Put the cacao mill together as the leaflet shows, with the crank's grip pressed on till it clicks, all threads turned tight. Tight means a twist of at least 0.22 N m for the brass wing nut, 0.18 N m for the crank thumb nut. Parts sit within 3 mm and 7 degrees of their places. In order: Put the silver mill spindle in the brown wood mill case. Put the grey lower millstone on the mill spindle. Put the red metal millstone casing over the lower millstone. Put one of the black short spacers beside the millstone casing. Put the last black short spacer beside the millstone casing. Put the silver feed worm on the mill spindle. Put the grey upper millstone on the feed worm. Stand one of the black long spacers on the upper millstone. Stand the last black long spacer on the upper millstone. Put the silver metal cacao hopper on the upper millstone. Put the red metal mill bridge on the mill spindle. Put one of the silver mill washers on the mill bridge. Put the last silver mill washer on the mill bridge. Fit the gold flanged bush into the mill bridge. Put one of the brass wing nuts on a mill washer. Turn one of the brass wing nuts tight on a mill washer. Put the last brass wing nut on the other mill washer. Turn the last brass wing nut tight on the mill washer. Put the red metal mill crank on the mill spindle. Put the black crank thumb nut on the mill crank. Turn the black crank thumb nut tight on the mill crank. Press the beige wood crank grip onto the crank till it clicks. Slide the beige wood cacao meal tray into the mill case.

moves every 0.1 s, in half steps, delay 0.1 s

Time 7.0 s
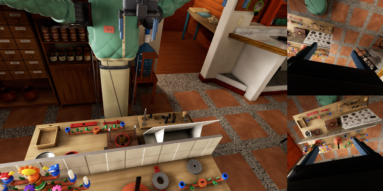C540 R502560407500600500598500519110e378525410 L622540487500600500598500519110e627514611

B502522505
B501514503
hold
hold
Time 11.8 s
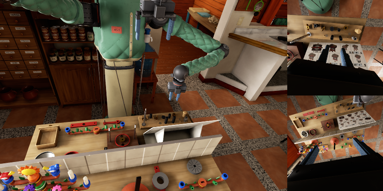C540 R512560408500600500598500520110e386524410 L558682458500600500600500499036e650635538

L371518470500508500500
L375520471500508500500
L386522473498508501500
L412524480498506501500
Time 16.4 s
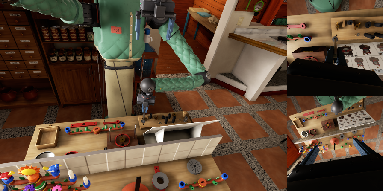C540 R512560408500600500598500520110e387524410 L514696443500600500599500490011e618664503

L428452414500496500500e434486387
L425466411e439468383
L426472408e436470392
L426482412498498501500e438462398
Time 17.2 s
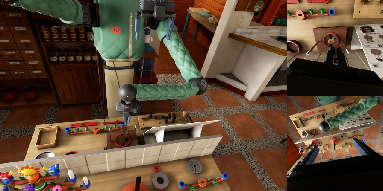C540 R511560408500600500598500520110e387524410 L487686408500600500600500494011e596650464

L481498479
L488498489
L497500497
hold
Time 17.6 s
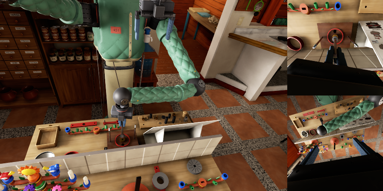C540 R511560408500600500598500520110e387524410 L483687403500600500600500494011e593650461

hold
hold
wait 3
L501496504
hold
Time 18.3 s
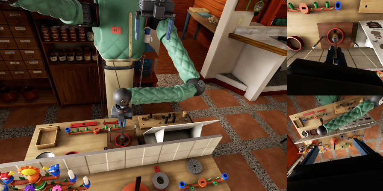C540 R511560408500600500598500520110e387524410 L483687403500600500600500494011e593650461

hold
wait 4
L499498503
L499502504
L501506504
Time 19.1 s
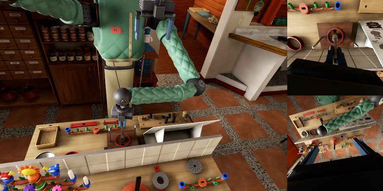C540 R511560408500600500598500520110e387524410 L483687404500600500600500494011e593650462

L501508504
L499508503
L499510503
L499508503
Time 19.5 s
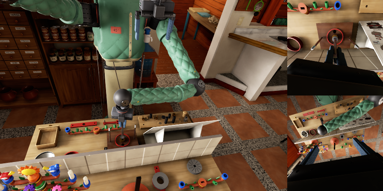C540 R511560408500600500598500520110e387524410 L483689404500600500600500494011e593651462

L501508502
L501508502
L499508503
L499508503
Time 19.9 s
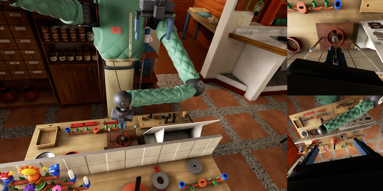C540 R511560408500600500598500520110e387524410 L484692404500600500600500494011e593652463

L499508503
L501508502
L501506502
L499504503
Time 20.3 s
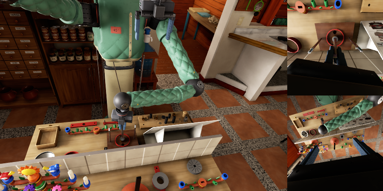C540 R511560408500600500598500520110e387524410 L483695404500600500600500494011e593653464

L499500503
hold
hold
L501498502500498500512
hold
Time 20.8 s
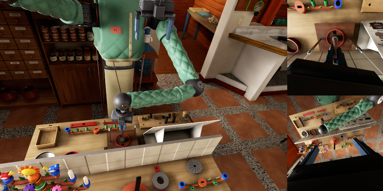C540 R511560408500600500598500520110e387524410 L483695404500600500600500495011e593653464

hold
hold
L499498503
hold
hold
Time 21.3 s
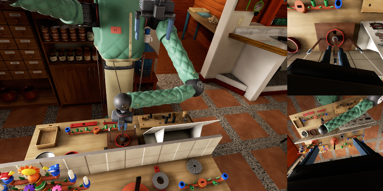C540 R511560408500600500598500520110e387524410 L483695404500600500600500495023e593653464

hold
Le502492493
Le508468480
Le516446470
Le516434465
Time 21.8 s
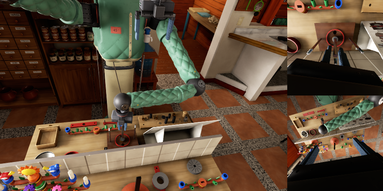C540 R511560408500600500598500520110e387524410 L483695404500600500600500495023e595648461

Le514432464
Le512432465
Le511432467
Le505434469
